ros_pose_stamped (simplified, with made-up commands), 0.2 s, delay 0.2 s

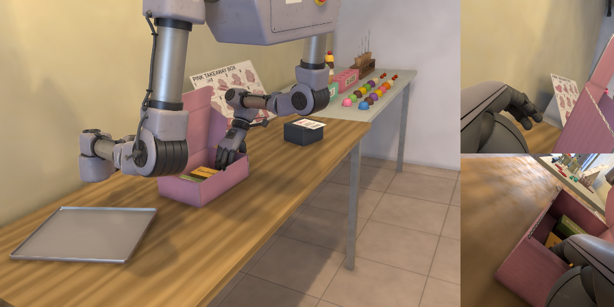R 339 -172 796, 0 2 -100, -19 98 2, 70, tips 15 4 125, 24 89 126, 5 89 125, -15 89 122, -37 89 109. L 395 116 933, -10 -87 -49, -86 33 -40, 64, tips 14 -9 124, 24 -88 125, 5 -88 126, -11 -40 66, -27 -38 59. Base. Camera -645 733 1387, 69 -62 -37, -69 -73 -6
right_pose: {position: {x: 0.3387, y: -0.1721, z: 0.7964}, orientation: {x: -0.097, y: 0.995, z: 0.011, w: 0.002}}
right_gripper: {position: 0.0702}
right_thumb: {thumb_x: 0.0151, thumb_y: 0.0038, thumb_z: 0.1245}
right_index: {index_x: 0.0243, index_y: 0.0892, index_z: 0.1261}
right_middle: {middle_x: 0.0050, middle_y: 0.0889, middle_z: 0.1252}
right_ring: {ring_x: -0.0146, ring_y: 0.0894, ring_z: 0.1216}
right_little: {little_x: -0.0368, little_y: 0.0886, little_z: 0.1092}
left_pose: {position: {x: 0.3950, y: 0.1155, z: 0.9329}, orientation: {x: 0.406, y: -0.761, z: 0.415, w: 0.290}}
left_gripper: {position: 0.0644}
left_thumb: {thumb_x: 0.0136, thumb_y: -0.0087, thumb_z: 0.1245}
left_index: {index_x: 0.0242, index_y: -0.0880, index_z: 0.1255}
left_middle: {middle_x: 0.0050, middle_y: -0.0883, middle_z: 0.1255}
left_ring: {ring_x: -0.0113, ring_y: -0.0400, ring_z: 0.0657}
left_little: {little_x: -0.0270, little_y: -0.0375, little_z: 0.0593}
base: {forward: 0.0000, left: 0.0000, turn_left: 0.000}

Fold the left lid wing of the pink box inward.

right_pose: {position: {x: 0.3384, y: -0.1723, z: 0.7858}, orientation: {x: -0.089, y: 0.996, z: -0.008, w: 0.002}}
right_gripper: {position: 0.0727}
right_thumb: {thumb_x: 0.0153, thumb_y: 0.0039, thumb_z: 0.1246}
right_index: {index_x: 0.0245, index_y: 0.0894, index_z: 0.1256}
right_middle: {middle_x: 0.0050, middle_y: 0.0943, middle_z: 0.1282}
right_ring: {ring_x: -0.0146, ring_y: 0.0896, ring_z: 0.1216}
right_little: {little_x: -0.0373, little_y: 0.0896, little_z: 0.1089}
left_pose: {position: {x: 0.3914, y: 0.0711, z: 0.9381}, orientation: {x: 0.406, y: -0.760, z: 0.415, w: 0.292}}
left_gripper: {position: 0.0712}
left_thumb: {thumb_x: 0.0166, thumb_y: -0.0026, thumb_z: 0.1249}
left_index: {index_x: 0.0241, index_y: -0.0878, index_z: 0.1255}
left_middle: {middle_x: 0.0050, middle_y: -0.0876, middle_z: 0.1256}
left_ring: {ring_x: -0.0115, ring_y: -0.0401, ring_z: 0.0654}
left_little: {little_x: -0.0274, little_y: -0.0378, little_z: 0.0589}
base: {forward: -0.0001, left: 0.0000, turn_left: 0.000}
